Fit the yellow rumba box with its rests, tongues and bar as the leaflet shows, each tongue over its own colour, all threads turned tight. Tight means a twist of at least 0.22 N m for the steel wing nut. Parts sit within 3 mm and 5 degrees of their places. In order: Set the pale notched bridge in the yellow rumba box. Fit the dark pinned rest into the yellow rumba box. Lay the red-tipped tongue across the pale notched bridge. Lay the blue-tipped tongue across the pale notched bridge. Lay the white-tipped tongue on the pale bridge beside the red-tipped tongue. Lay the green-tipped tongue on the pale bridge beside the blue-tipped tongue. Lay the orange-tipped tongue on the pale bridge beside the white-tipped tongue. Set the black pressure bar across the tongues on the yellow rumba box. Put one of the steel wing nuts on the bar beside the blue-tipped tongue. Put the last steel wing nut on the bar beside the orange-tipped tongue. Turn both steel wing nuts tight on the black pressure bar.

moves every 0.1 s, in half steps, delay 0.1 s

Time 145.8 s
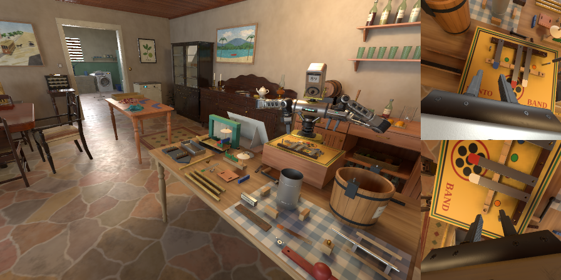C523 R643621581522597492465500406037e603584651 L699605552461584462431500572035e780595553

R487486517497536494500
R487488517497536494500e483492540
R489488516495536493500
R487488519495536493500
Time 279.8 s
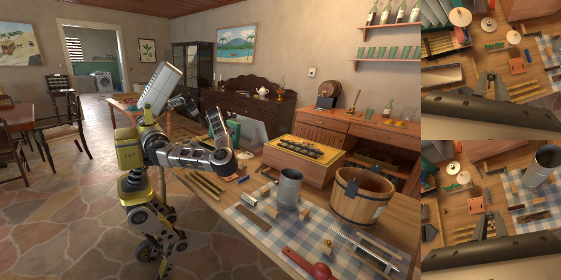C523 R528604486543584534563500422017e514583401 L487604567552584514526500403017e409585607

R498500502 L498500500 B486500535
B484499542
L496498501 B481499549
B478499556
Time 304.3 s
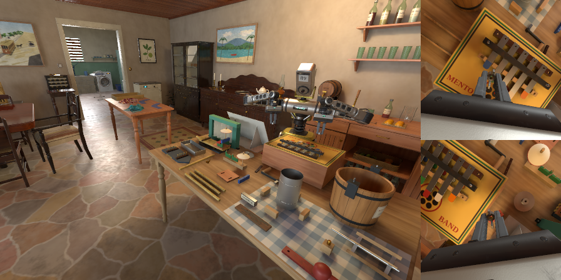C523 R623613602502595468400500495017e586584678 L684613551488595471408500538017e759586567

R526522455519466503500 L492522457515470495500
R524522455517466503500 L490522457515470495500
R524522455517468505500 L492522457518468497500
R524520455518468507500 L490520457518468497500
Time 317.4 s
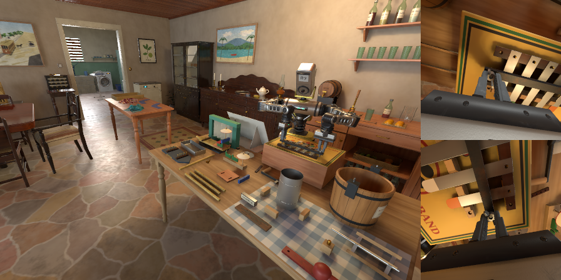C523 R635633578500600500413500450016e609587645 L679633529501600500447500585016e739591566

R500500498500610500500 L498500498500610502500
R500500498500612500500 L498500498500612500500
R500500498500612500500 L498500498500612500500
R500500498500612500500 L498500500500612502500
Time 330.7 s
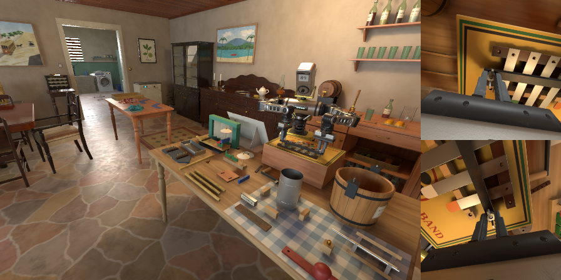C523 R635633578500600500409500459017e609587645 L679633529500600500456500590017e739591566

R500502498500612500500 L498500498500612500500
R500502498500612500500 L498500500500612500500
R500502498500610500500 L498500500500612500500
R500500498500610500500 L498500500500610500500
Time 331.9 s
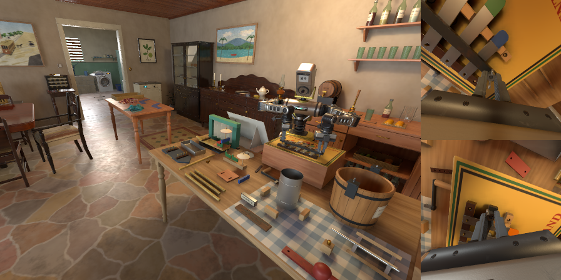C523 R635633578500600500549500587017e609587645 L679634529500600499589500454017e740591566

R498500500500564500500 L500500500500564500500
R498500500500524500500 L500500500500522500500
hold
hold
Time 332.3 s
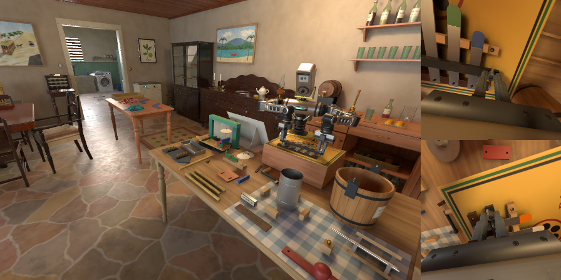C523 R635633578500600500579500562016e609587645 L679634529500600500565500424017e740590566

R498500500500500500536 L500500500500500500536
hold
hold
hold
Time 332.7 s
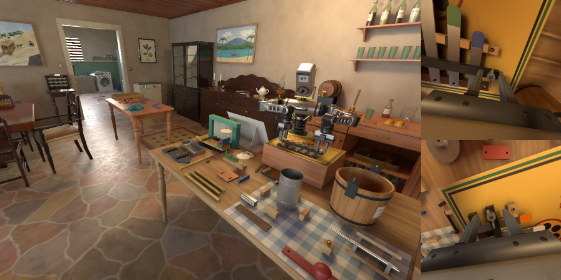C523 R635633578500600500579500561052e609587645 L679634529500600500565500424053e740590566

R502500500500492500500 L500500500500492500500
R502500500500454500500 L500500500500454500500
R500500500500412500500 L500500500502414500500
R500500500500392500500 L500502500502394500500
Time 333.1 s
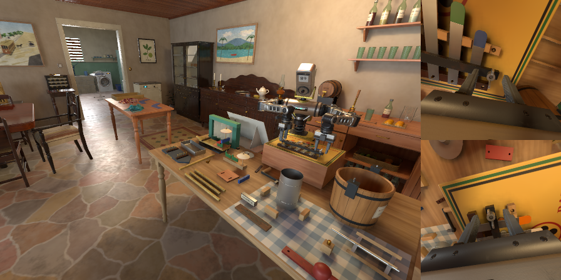C523 R635633578500600500562500578052e609587645 L679633529500600500581500441053e740591566

R500502500500388500500 L500502500500390500500
R500500500500388500500 L500500500500388500500
R500500500500390500500 L500498500500388500500
R500500500500390500500 L500500500500388500500
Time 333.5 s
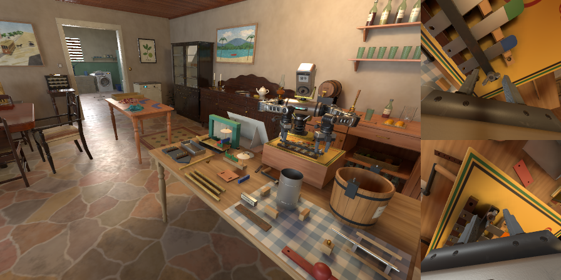C523 R635633578500600500484500599052e609588645 L679634529500600500598500520053e739591566

R500500500500388500500 L500500500500390500500
R500500500498388500500 L500500500500390500500
R500500500498390500500 L500500500500388500500
R500500500500390500500 L500500500500388500500
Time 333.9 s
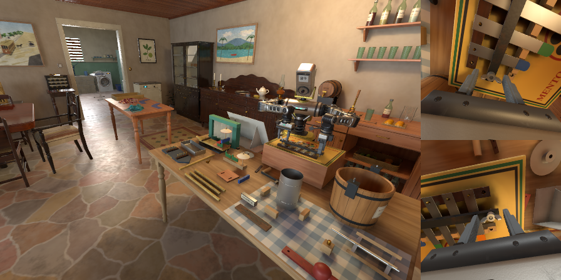C523 R635634578500600500416500555052e609588645 L679634529500600500552500586053e739591566

R500500500500388500500 L500500500500390500500
R502500500500388500500 L500500500500390500500e504494501
R500500500500390500500 L500500500500390500500
R500500500500390500500 L500498500500388500500
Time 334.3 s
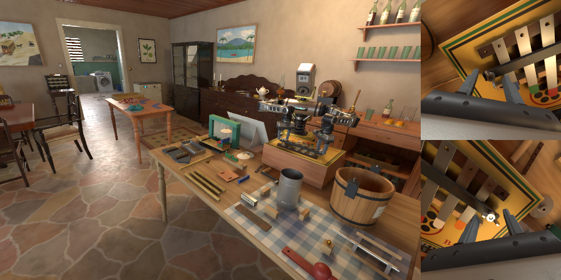C523 R635633578500600500403500475052e609588645 L679634529500600500472500596053e739591566

R500500500500388500500 L500500500500388500500
R500500500500388500500 L500500500500390500500
R500500500500388500500 L500500500500390500500
R500500500500390500500 L500500500500388500500
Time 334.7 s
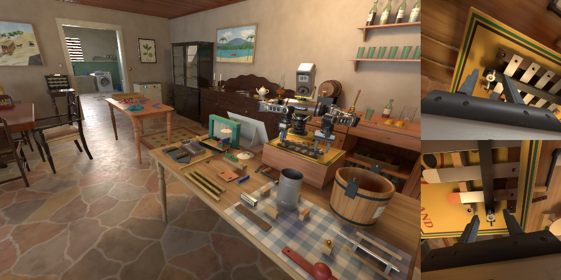C523 R635633578500600500454500411052e609588645 L679633529500600500410500544053e739591566

R500500500500390500500 L500500500500388500500
R500500500500388500500 L500500500500390500500
R500500500500388500500 L500500500500390500500
R500500500500390500500 L500500500500388500500
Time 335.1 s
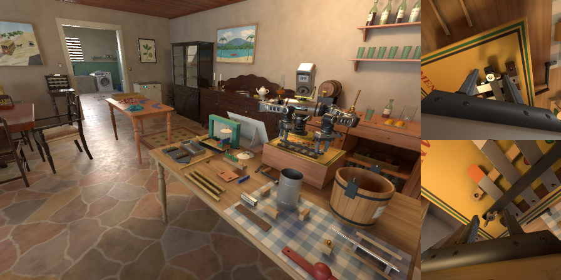C523 R635633578500600500534500406052e609588645 L679634529500600500407500463053e739592566

R500500500500390500500 L500500500500388500500
R500500500500388500500 L500500500500390500500
R500500500500388500500 L500500500500390500500
R500500500500390500500 L500502500500390500500
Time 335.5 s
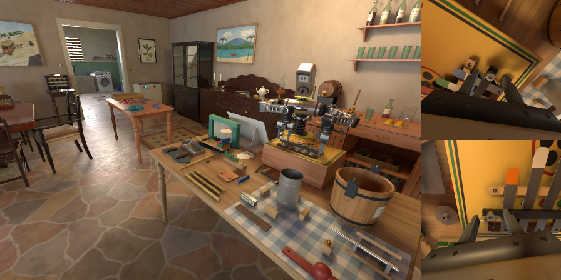C523 R635633578500600500593500462052e609588645 L679633529500600499465499406053e739592566

R498500500500398500500 L500502500500396500500
R498502500500434500500 L500500500500434500500
hold
R502500500
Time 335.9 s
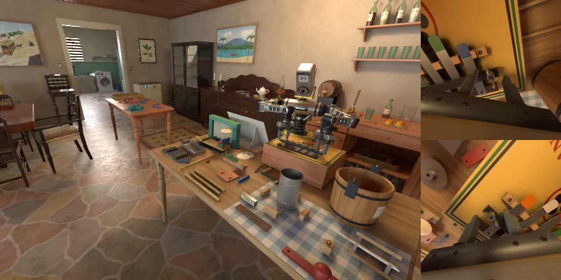C523 R635634578500600500598500521052e609589645 L679634529500600499524499403053e739593566

R502500500500500500460 L500500500500500502460
R500500500500500500460 L500500500500500502460
R500500500500500500464 L500500500500500500460
L500500500500500500483
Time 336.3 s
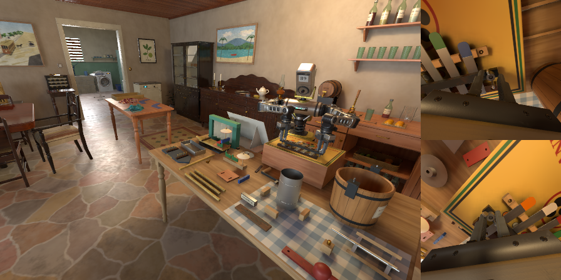C523 R635634578500600500598500521016e609589645 L679634529499600500524500403016e739593566

R500500500500508500500 L500500500500508500500
R500500500500544500500 L500500500500542500500
R500500500500584500500 L500500500500580498500
R500500500500604500500 L500500500500598498500
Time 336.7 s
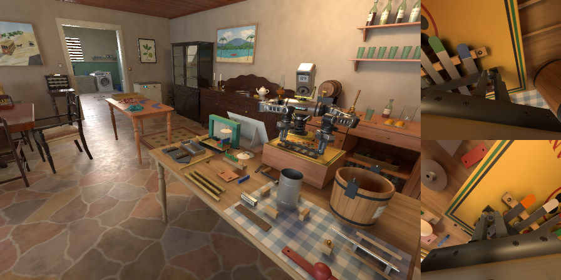C523 R635634578500600500600500499016e609588645 L678634529500600500503500400016e739593566

R500500500500606500500 L500500500500600500500
R500500500500606500500 L502500500500602500500
R500500500500606500500 L502500498500602500500
R500500500500606500500 L500500498500602500500
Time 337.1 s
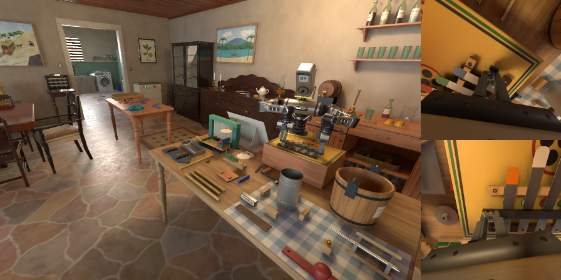C523 R635634578500600500570500428016e609588645 L679634529500600500433500425016e739592566

R500500500500606500500 L500500498498600500500
R500500500500608500500 L500500498498600500500
R500500500500608500500 L500500498500602500500
R500500500500606500500 L500500498500602500500
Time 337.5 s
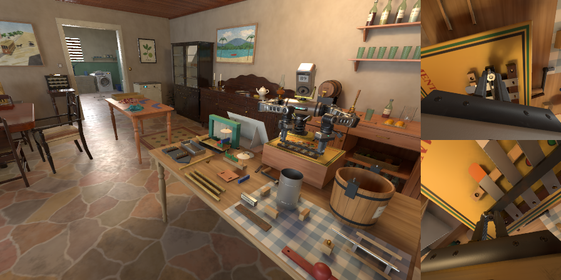C523 R635634578500600500497500400016e609588645 L679634529500600500400500491016e739592566

R500500500500606500500 L500500498500602500500
R500500500500606500500 L500500498498602500500
R500500500500606500500 L498500498498600502500
R500500500500606500500 L498500498500600500500
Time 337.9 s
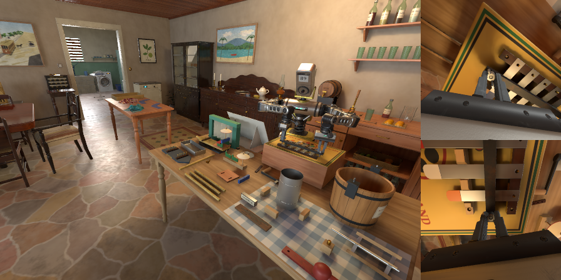C523 R635634578500600500427500432016e609588645 L679634529500600500422500562016e740591566

R500500500500608500500 L498500498500602500500
R500500500500608500500 L498500498500602500500
R500500498500606500500 L498500498500602502500
R500500498500606500500 L498500498500602502500
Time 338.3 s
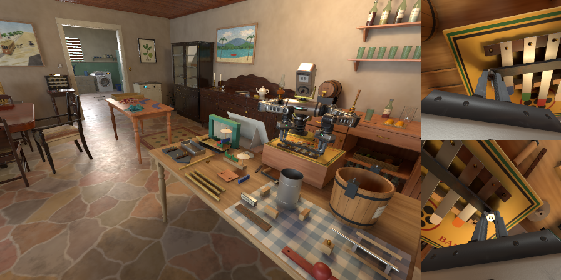C523 R635634578500600500400500505016e609588645 L679634529501600500486500599016e740591566

R500500500500606500500 L498500498500602500500
R500500500500606500500 L498500500500602500500
R500500500500608500500 L498500500500602500500
R500500500500608500500 L498500500500602500500
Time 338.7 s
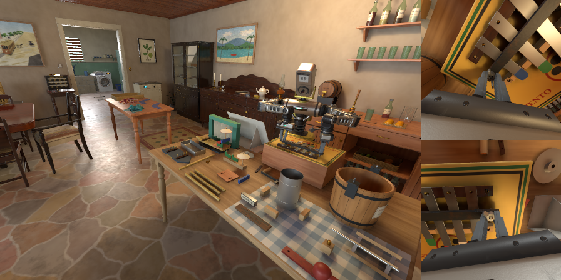C523 R635634578500600500434500575016e609588645 L679634529500600500558500582016e740591566

R500500498500600500500 L498500500500596500500
R500500498500564500500 L498500500500562500500
hold
hold
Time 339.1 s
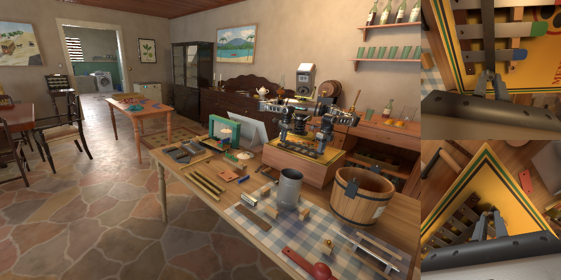C523 R635634578500600500485500599016e609587645 L679634529500600500591500541016e740591566

hold
R500500500500502500537 L498500500500504500537
hold
L500500500
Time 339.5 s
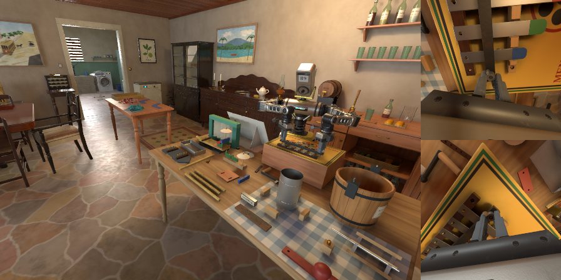C523 R635634578500600500486500599039e609587645 L678634529500600500592500539046e739591566

hold
R500492500 L502494500
R500482500 L502482500
R500462502 L502462502500498500500
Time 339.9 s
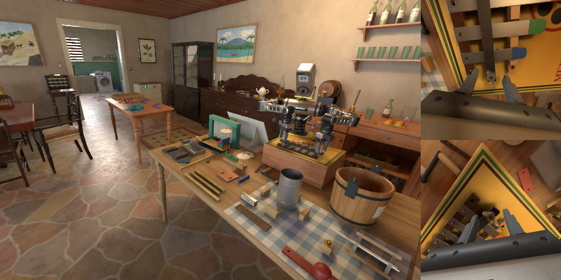C523 R635633578500600500486500599053e609586645 L679633529500600500592500539053e739590566

R501440504500498500500 L503438504
R504430520500490500500 L516430509500490500500
R508436543500478500500 L538438522500480500500e543466500
R509452561500470500500e464464539 L554452531500472500500e568462504
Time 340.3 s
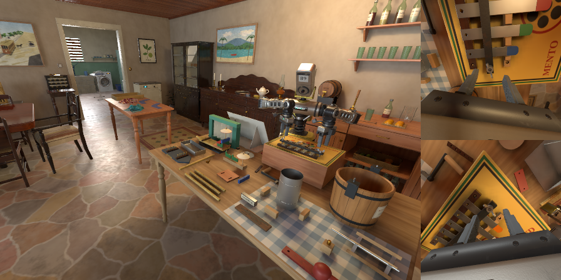C523 R635620581500600500481500598053e608580648 L681620531500600500590500544053e743583566

R510468569500468500500e464460547 L562466538500468500500e576466505
R511478571500468500500e466468547 L562478538502466500500e575482509
R513478571502468500500e469480544 L561480536502466500500e569490510
R510480569502468500500e473482541 L559480536502468500500e566486515
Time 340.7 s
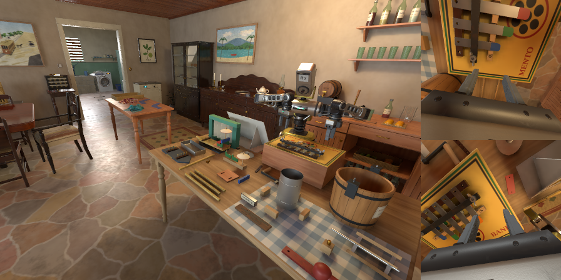C523 R638613596500600499458501591053e600573658 L694613538500600499577500564053e759578568

R510480565502470500500e479474542 L557480534500470500500e562486515
R509484551500476500500e484478533 L545484526500476500500e548494516
R506490533500484500500 L529490517502484500500
R503496518502490500500 L516494509502492500500
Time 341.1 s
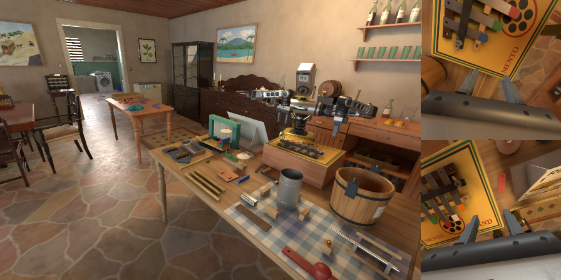C523 R640609609499600499440501580053e596569665 L705609545500600499562501578053e770577571

hold
hold
R500500500 L498500500500500500500
hold
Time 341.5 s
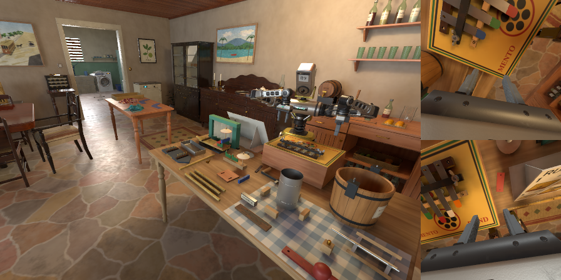C523 R640609610500600500438500578053e596569665 L707609546500600500560500580053e770577571

L500500500
hold
hold
hold
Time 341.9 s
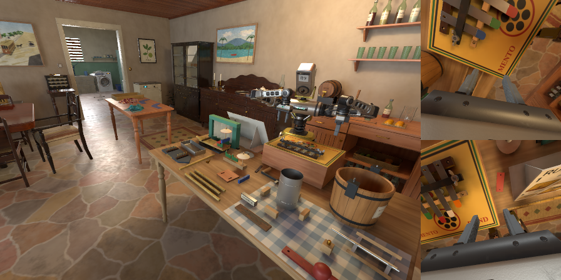C523 R640609610500600500438500578053e596569665 L707609546500600500560500580053e770577571

hold
hold
hold
hold
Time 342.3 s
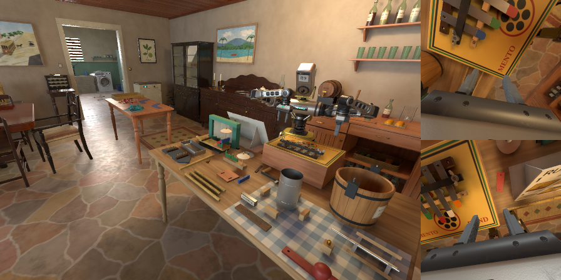C523 R640609610500600500438500578053e596569665 L707609546500600500560500580053e770577571

done
